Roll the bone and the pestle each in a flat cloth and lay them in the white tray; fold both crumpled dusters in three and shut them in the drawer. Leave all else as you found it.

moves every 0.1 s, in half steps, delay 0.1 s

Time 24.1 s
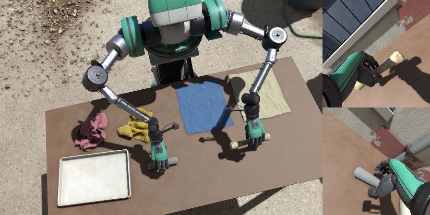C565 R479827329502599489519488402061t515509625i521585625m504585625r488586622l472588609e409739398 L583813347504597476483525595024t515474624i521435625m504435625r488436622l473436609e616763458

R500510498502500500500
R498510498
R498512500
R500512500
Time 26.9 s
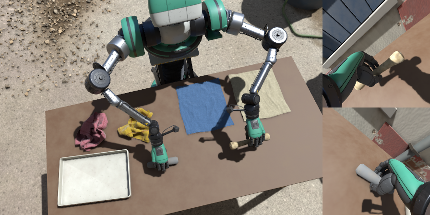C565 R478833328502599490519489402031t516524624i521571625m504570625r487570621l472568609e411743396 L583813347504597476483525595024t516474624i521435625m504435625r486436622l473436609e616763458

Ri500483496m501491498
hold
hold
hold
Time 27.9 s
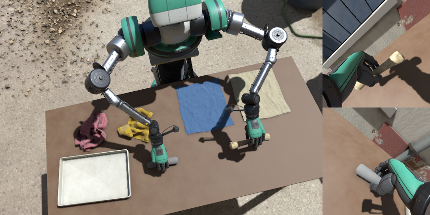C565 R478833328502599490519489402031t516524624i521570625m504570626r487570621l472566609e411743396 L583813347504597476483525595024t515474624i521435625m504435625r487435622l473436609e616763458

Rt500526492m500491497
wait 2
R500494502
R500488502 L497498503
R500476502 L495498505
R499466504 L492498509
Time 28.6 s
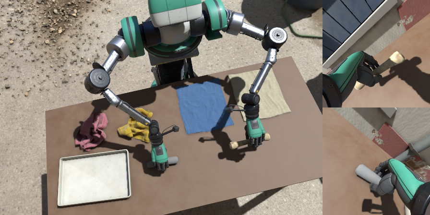C565 R478832328502599490519490402031t516523624i521570625m504570625r487570621l472566609e410742396 L583813347504597476483525595024t515474624i521435625m504435625r487435622l473436609e616763458

R501456506 L489498512500498500500
R499450512t499527491r501497500 L484498515
R498452520 L471500520
R498460530 L460502526500498500500
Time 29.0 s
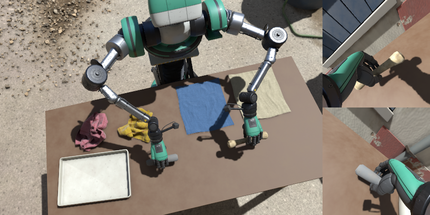C565 R478824329502599490519489402031t515523624i521570625m504570625r487570622l472566609e408738398 L581813349505597476482525595024t515474624i521435625m504435625r487435622l473436609e616763458

R495466542500498500500 L443504535
R496468548 L436504539498498500500
R493474550 L436504539
R495478544502498502500 L443504535
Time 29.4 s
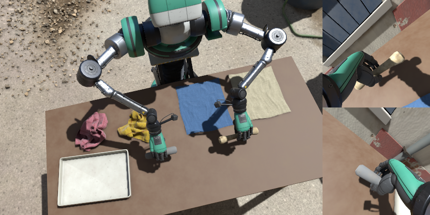C565 R478818338503599489520489403031t515523624i521570625m504570625r488570622l472566609e403735402 L569814356505597475481526595024t515474624i521435625m504435625r487435622l473436609e616765458

R497484532 L460504524
R500490518500498500500r500495499 L474502515500500500500
R500494508 L490502508
R499496504
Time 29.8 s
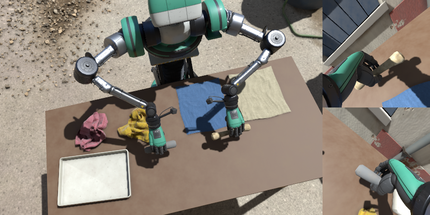C565 R477815343502599489521489403031t515523624i521570625m504570625r487570622l472566609e400733405 L562815360505597475480526595024t515474624i521435625m504435625r487435622l473436609e615766457

hold
hold
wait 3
B498503500
Rt501527491 B494508500
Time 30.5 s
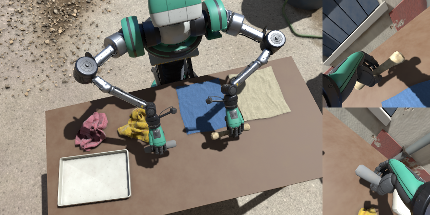C565 R477815343502599490521489403031t515523624i521570625m504570625r487570622l472566609e400733405 L562816360505597475480526595024t515474624i521435625m504435625r487435622l473436609e615767457

B488515500
B483520500
B478526500
B475531500
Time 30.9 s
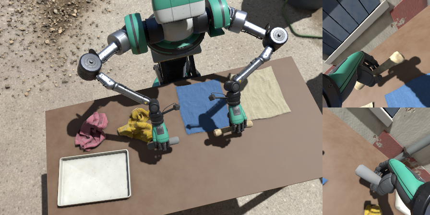C565 R482815349502599490521490403031t515523624i521570625m504570625r487570622l472566609e404733410 L567816366505597475480525595024t515474624i521435625m504435625r487435622l473436609e619767462

B471536500
L502498502 B469539500
B466542500
B464544500
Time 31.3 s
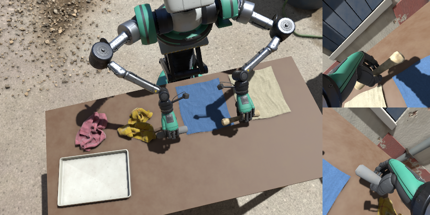C565 R494815364502599490521489403031t515523624i521569625m504570625r487570622l472566609e415733424 L579816381505597475480526595024t515474624i521435625m504435625r487435622l473436609e630767476

B463545500
B463545500
B463545500
B464544500
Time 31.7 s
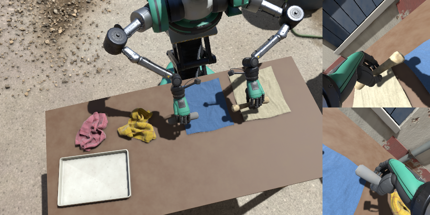C565 R508815383502599490521489403031t515523624i521569625m504570625r487570622l472566609e429733442 L593815400505597475480526595024t515474624i521435625m504435625r487435622l473436609e644766494

B466542500
B468539500
B471535500
Rt502527491 B475531500
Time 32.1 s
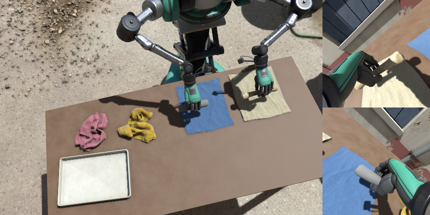C565 R522815400502599490521489403031t515523624i521569625m504570625r487570622l472566609e443733459 L607815417505597475480526595024t515474624i521435625m504435625r487435622l473436609e658767511

B480526500
B484520500
B488514500
B493508500
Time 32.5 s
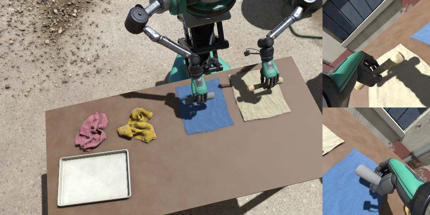C565 R530815410502599489521489403031t516523624i521570625m504569625r487569622l472566609e452733470 L615815426505597475480526595024t515474624i521435625m504435625r487435622l473436609e667767522

Lt501482495i500512496m500503498
hold
hold
hold
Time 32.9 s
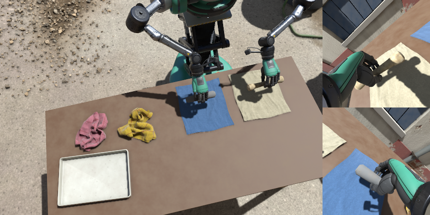C565 R531815411502599490521489403031t516523624i521570625m504569625r487569622l472566609e453733472 L616816427505597475480526595024t515474624i521435625m504435624r487435622l473436609e669767524

hold
hold
hold
hold
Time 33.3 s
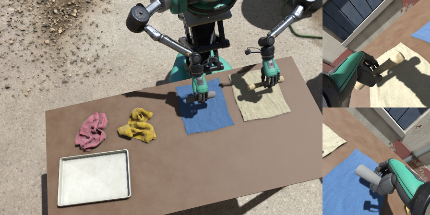C565 R531815411502599490521489403031t516523624i521570625m504569625r487569622l472566609e453733472 L616815428505597475480526595024t515474624i521435625m504435624r487436622l473436609e669766524

R502500502 L496502501502500500500
R505506505502498500500t500527492r501495498 L491506504506502501500
R512514511502496500500 L482516506510504502500
R515524516504494501500 L476524507514504503500
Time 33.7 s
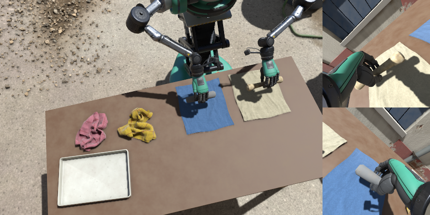C565 R531816411502600490522490403031t515523624i521569625m504569625r488569622l472566609e454733472 L615817428504597477481523595024t515474624i521435625m504435624r487436622l473436609e668767523

R519532516504492501500 L472532508516504503500
R517538514504494501500r500497499 L474536507518504502500
R514540511502496500500 L480538506514504501500
R507536508 L489536504508502502500
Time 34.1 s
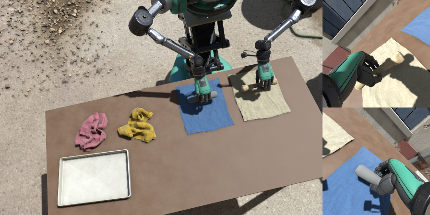C565 R535824414502600493526493404031t515522624i521569625m504569625r488569621l472566609e457735469 L609824429502599489484512598024t515474624i521435625m504435624r487436622l473436609e666769520

R503526505500498500500 L495526503504500501500
R502516502e510504494 L498516502502500500500
Re507496497
hold
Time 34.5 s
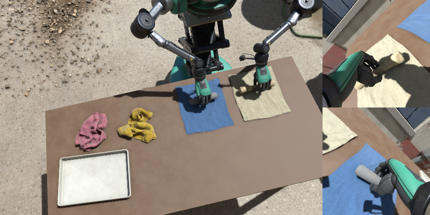C565 R536830415502600494527493404031t515523624i521569625m504569625r488569621l472566609e459738467 L608829430502600491484509598024t515474624i521435625m504435624r487435622l473436609e664771518

hold
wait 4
R500496502 L500496502
hold
hold
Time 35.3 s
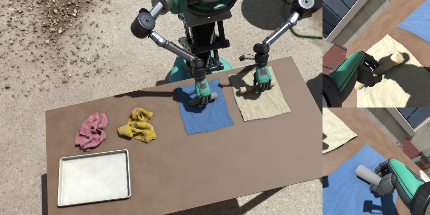C565 R536829415502600493527493404031t515523624i521569625m504569625r488569621l472566609e459738467 L608829430502600491484509598024t515474624i521435625m504435624r487435622l473436609e664771518

hold
Li499512496m501502500
L500500502
L500502502
L500506502
L500506502
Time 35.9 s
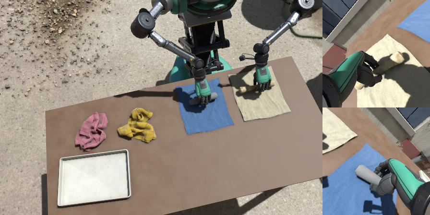C565 R536829415502600493527493404031t515523624i521569625m504569625r488569621l472566609e459738467 L608829430502600491484509598024t515474624i521435625m505435625r487435622l473436609e664771518

L500508502
L500508500
L500508500
L500506500
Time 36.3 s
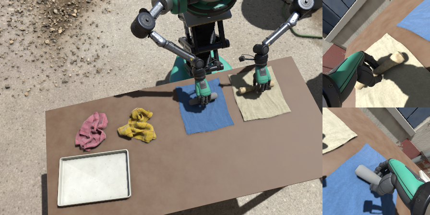C565 R536829415502600493527493404031t515523624i521569625m504569625r488569621l472566609e459738467 L608831430502600491484509598024t515474624i521435625m505435625r487435622l473436609e664772518

L500504502
L502504502
L500498502
hold
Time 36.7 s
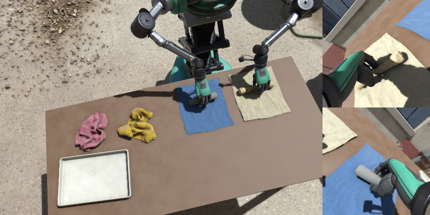C565 R535829415502600493527493404031t515522624i521569625m504569625r488569621l472566609e459738467 L608832430502600491484509598023t515474624i521435625m505435625r487436622l473436609e664772518

L500498500
hold
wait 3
R500498500 L502498502
R500502502
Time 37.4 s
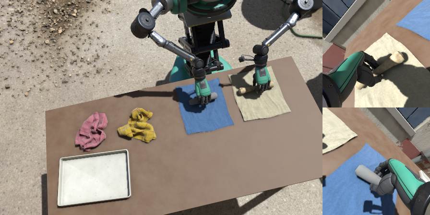C565 R536829415502600493527493404031t515523624i521569625m504569625r488569621l472566609e459738467 L608832430502600491484509598024t515474624i521435625m505435625r487436622l473436609e664772518

R500506502
R500506502
R500506500
R500506502
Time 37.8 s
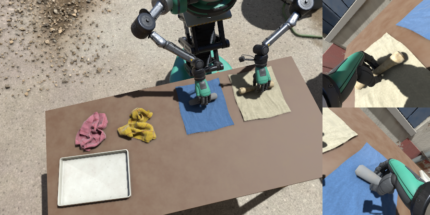C565 R535831415502600493527493404031t515522624i521569625m504569625r488569621l472566609e459738467 L608832430502600491484509598024t515474624i521435625m505435625r487436622l473436609e664772518

R502506502
R502506502
R500504500
hold
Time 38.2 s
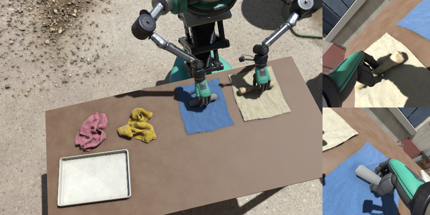C565 R536833415502600493527493404031t515522624i521569625m504569625r488569621l472566609e460739466 L608832430502600491484509598024t515474624i521435625m505435625r487436622l473436609e664772518

R500496502
hold
hold
hold
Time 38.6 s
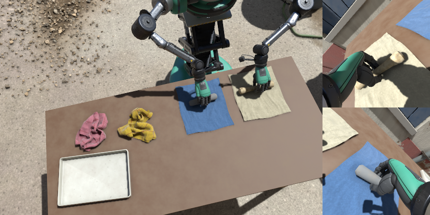C565 R536833415502600493527493404031t515522624i521569625m504569625r488569621l472566609e460739466 L608832430502600491484509598024t515474624i521435625m505435625r487436622l473436609e664772518

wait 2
R500500500t501519495i499490497m501495498r500498500 Lt501488497i500508498r501502500
Rt500505500i500498500m500499500r500499500 Lt500497500i500502500m500501500r500501500
Rt500499500i500501500m500501500r500501500l500501500 Lt500501500i500499500m500499500r500499500l500499500
Rt500499500i500502500m500502500r500502500l500502500 Lt500501500i500499500m500498500r500498500l500498500
Rt500499500i500502500m500502500r500503500l500503500 Lt500501500i500498500m500497500r500497500l500497500
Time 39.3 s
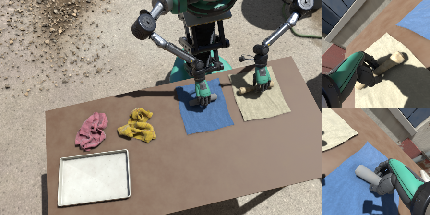C565 R536833415502600493527493404035t515520625i521570626m504570625r487570621l472566609e460739466 L608832430502600491484509598027t516476625i521434625m505434625r487435622l473436609e664772518

Rt500498500i500502500m500503500r500503500l500503500 Lt500502500i500498500m500497500r500497500l500497500
Rt500494500i500506500m500506500r500507500l500509500 Lt500506500i500493500m500493500r500491500l500491500
Rt500494500i500508500m500507500r500507500l500513500 Lt500508500i500491500m500491500r500490500l500488500
Ri500506500r500506500 Lt500506500i500492500l500489500
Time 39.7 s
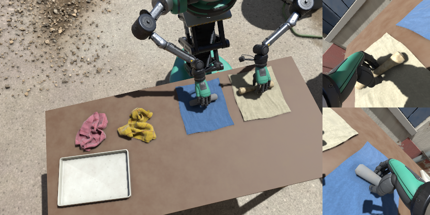C565 R536833415502600493527493404044t515517625i521575626m504575625r487576622l472574609e460739466 L608832430502600491484509598036t515480625i521429625m505428625r487428622l473429610e664772518

Rm500503500 Lm499496500r500496499
hold
hold
hold
Rt500501500
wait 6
R500494500 L500494500
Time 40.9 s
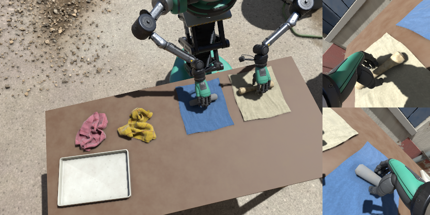C565 R536833415502600493527493404050t515515625i521579626m504579625r487580621l472582609e460739466 L608832430502600491484509598046t515484625i521423625m504423625r487422621l473420610e664772518

R500486500 L500488500
R500474500 L500476500
R500462502 L500468502
R498454502 L501458504
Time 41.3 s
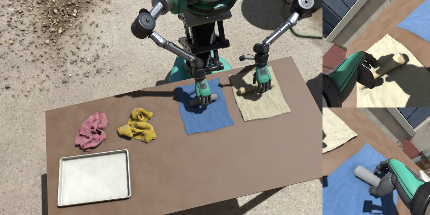C565 R536829415502600493527493404050t515515625i521579626m504579625r487580621l472582609e459738467 L608828430502600491484509598046t515484625i521423625m504423625r487422621l473420610e664771518

R493448503 L507454508500502500500
R486450509502500500500 L516460520502504500500
R477452513 L527470535504508501500
R465458519504498501500 L540480552506512501500
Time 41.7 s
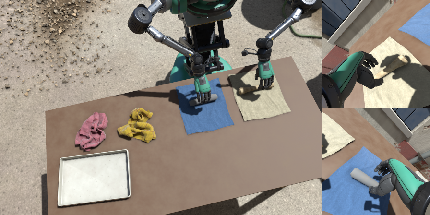C565 R534820416502600494527494404050t515515625i521580626m504579625r487580621l472582609e456733470 L610821433501600492486508599046t515484625i521423625m504423625r487422621l473420610e667768521

R456460523506498501500 L550488564506516499500
R451464528505498503500 L556494571506518499500
R451466528505498503500 L556496573508518502500
R454470525 L551496566508516502500
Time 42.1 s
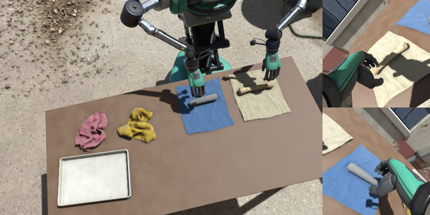C565 R525812421501600497528497404050t515515625i521580626m504579625r487580621l472582609e447730478 L620818446501600496497504600046t515484625i521423625m504423625r487422621l473420610e673763536

R461474520506500501500 L543496556506512501500
R472482515 L530498539504510501500
R482490508 L521498525504506501500
R491496504 L510500510
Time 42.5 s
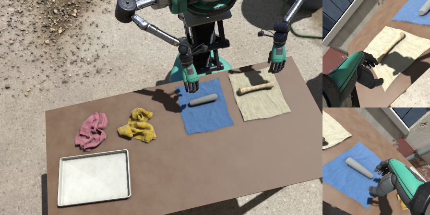C565 R518807425501600500528499404050t515515625i521580626m504579625r487580621l472582609e439732487 L628818456500600499505501600046t515484625i521423625m504423625r487422621l473420610e676758551

L503500503
hold
hold
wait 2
R495498497
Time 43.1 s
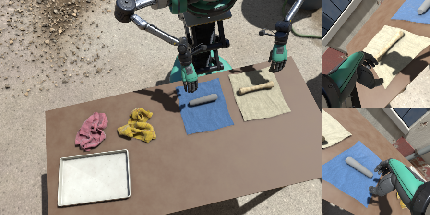C565 R517807425500600500528500404050t515515625i521580626m504579625r487580621l472582609e438732488 L629818457500600500506500600046t515484625i521423625m504423625r487422621l473420610e676757553

R485498495500504500500
R473496492500508500500
R463494490498512502500e484508519
R452492488498516500500e482506525
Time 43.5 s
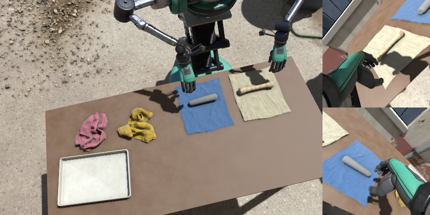C565 R513806424500600500525500403050t515515625i521580626m504579625r487580621l472582609e436733489 L629818457500600500506500600046t515484625i521423625m504423625r487422621l473420610e676758553

R445492488498520500500e480510528
R439494489498522498500e476516534
R434498492500524498500e474522537
R436500494501526494500e473530539
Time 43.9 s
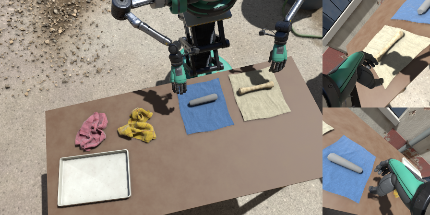C565 R502805421501600498511498401050t515515625i521580626m504579625r487580621l472582609e432735495 L629818457500600500506500600046t515484625i521423625m504423625r487422621l473420610e676757553

R439504499502526492500e478536536
R447508501502526490500e478544536
R456514505504524489500e483552533
R472520508507522487500e486562526
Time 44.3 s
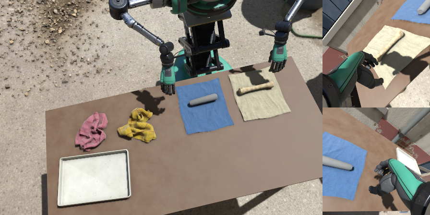C565 R490806421507600499493500400050t515515625i521580626m504579625r487580621l472582609e427743503 L629818457500600500506500600046t515484625i521423625m504423625r487422621l473420610e676757553

R490524508507518485500e491566521
R510528510508514483500e500576510
R532528511508510481500e507578497
R556522508508504481500e516578485
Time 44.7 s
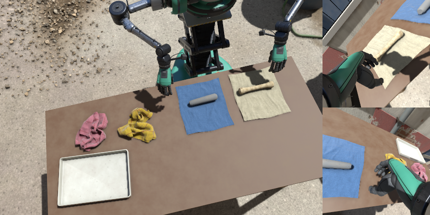C565 R490811423519598503481506402050t515515625i521580626m504579625r487580621l472582609e425757507 L629818457500600500506500600046t515484625i521423625m504423625r487422621l473420610e676758553

R574522510510498482500e524576472
R594516510510492484500e533574460
R610508513507488485500e542564450
R619496515504484489500e549552441
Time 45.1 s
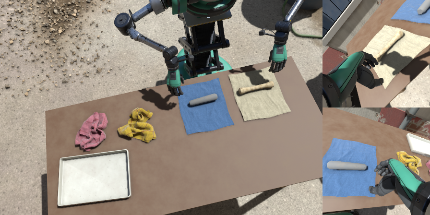C565 R506815425530595510484515402050t515515625i521580626m504579625r487580621l472582609e429773502 L629818457500600500506500600046t515484625i521423625m504423625r487422621l473420610e676758553

R625488519504478493500e555542434
R626480523501474496500e562530430
R625474529498474500500e565516428
R620472534495472503500e567502428
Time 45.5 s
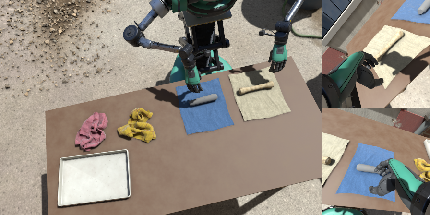C565 R531813430532593516500517402050t515515625i521580626m504579625r487580621l472582609e441782489 L629818457500600500506500600046t515484625i521423625m504423625r487422621l473420610e676757553

R611470536492472507500e566490430
R598472538490472510500e565480434
R588472539487474512500e564472440
R576476539487476514500e560468448
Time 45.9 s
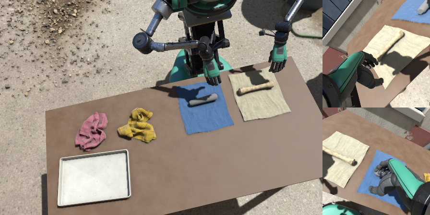C565 R553807437523596517518512402050t515515625i521580626m504579625r487580621l472582609e454780475 L629818457500600500506500600046t515484625i521423625m504423625r487422621l473420610e676757553

R564478536486478515500e557464453
R552482532486480515500e554462460
R541484527486484515500e546462469
R532488523487486514500e540464476
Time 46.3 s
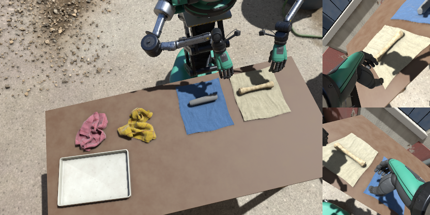C565 R565804444511599510532506405050t515515625i521580626m504579625r487580621l472582609e466773465 L629818457500600500506500600046t515484625i521423625m504423625r487422621l473420610e676758553

R524490520487488512500e533468480
R517494516490490510500e528474485
R512494511492494509500e521478488
R509496506495496505500e514484493 L500498500
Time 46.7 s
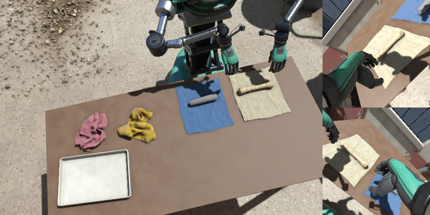C565 R569802447502600502539501408050t515515625i521580626m504579625r487580621l472582609e473767461 L629818457500600500506500600046t515484625i521423625m504423625r487422621l473420610e676758553

R505498503497498503500
hold
hold
R502504500t500502500i500498500m500498500r500498500l501498500 Lt500496500i500502500m500502500r500502500l500501500
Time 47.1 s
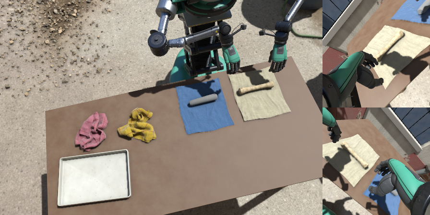C565 R570802447500600500540500408050t515515625i521580626m504579625r487580621l472582609e476764460 L629818457500600500506500600046t515484625i521423625m504423625r487422621l473420610e676758553

R506510501500498500500t500505500i500495500m500495500r500495500l501495500 L500502500t500495500i500505500m500504500r500505500l500503500
R514522503i500495500m500495500 L498506502m500504500
R522532505500496500500t500505500i500495500m500495500r500495500l500496500 L498508502t500496499i500501500m501500500l500504500
R528542504500496498500t500507499i500496500m500498500 L496510501t500490499i500503500m500501500
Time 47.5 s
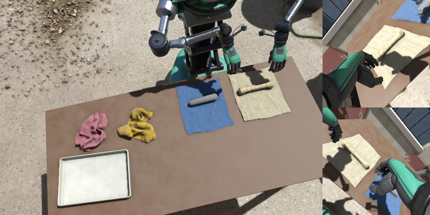C565 R572805448500600500541500409041t515519625i521575626m504575625r487575622l473577609e477766460 L629819457500600500506500600038t516480625i521427625m504426625r487426621l472423609e676758553

R532548503500496498500t500501500i500498500m500498500 L498510502t500499500i500501500m500500501
R532554505500496500500t499500500l500499500 L496514501t500496500i500504500m500502500
R530556502500496500500 L498516502t499505500i500499500
R526558504 L496524501
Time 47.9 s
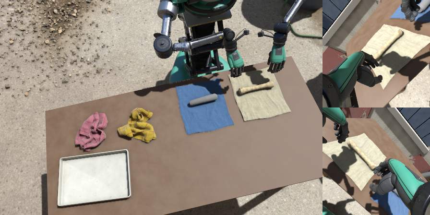C565 R578815449500600500544500410036t515522625i521572626m504572625r487573621l473575609e481770460 L628821457500600500506500600031t515475624i521430625m504427625r487427621l472425609e676758553

R520556502e516520503 L498530502
R512552501498498500500 L496532501
R508544500 L498526502
R504532501 L498520502
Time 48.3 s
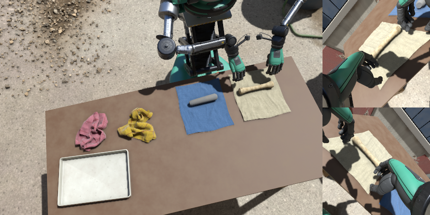C565 R582826449500600500545500411035t515522625i521572626m504572625r487573621l473575609e485775460 L628827457500600500506500600036t515479624i521428625m504427625r487427621l472425609e676760551

R502518498 L500512500
R500508498 L500506500
hold
R500500502
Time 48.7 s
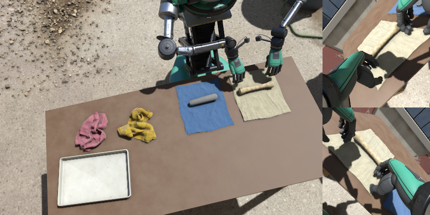C565 R582830448500600500545500411035t515522625i521572626m504572625r487573621l473575609e486777461 L628829457500600500506500600036t515479624i521428625m504427625r487427621l472425609e675761551

hold
hold
R500502502 L500502500
R500504502 L500504500
R499508506 L500508500
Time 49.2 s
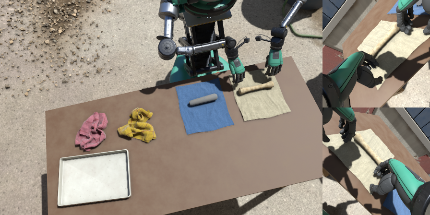C565 R582830449500600500545500411035t515522625i521572626m504572625r487573621l473575609e486777461 L628829457500600500506500600036t515479624i521428625m504427625r487427621l472425609e675761551

R498512508 L500512498
R498512508 L500512498
R499508504 L500508498
hold
